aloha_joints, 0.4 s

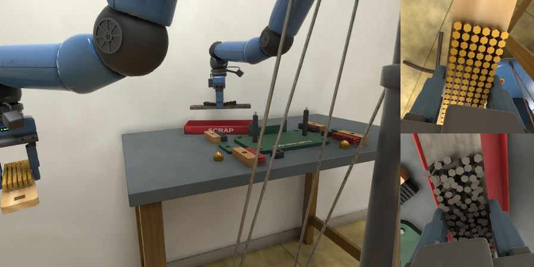R joints 16 26 69 0 -96 -55, 576 -349 937, -1 -1 -100, 63 -78 0, 51. L joints 24 13 80 0 -93 -32, 478 398 881, 0 -1 -100, -13 -99 1, 51. Torso joints 812. Base. Camera -132 454 1083, 70 -67 -25, -70 -72 -3
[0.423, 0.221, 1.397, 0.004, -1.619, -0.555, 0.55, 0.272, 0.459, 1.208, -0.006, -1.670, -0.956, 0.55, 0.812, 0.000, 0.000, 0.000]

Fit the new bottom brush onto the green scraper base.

[0.427, 0.227, 1.384, 0.004, -1.614, -0.560, 0.43, 0.268, 0.456, 1.215, -0.004, -1.671, -0.952, 0.43, 0.812, -0.001, -0.003, -0.003]
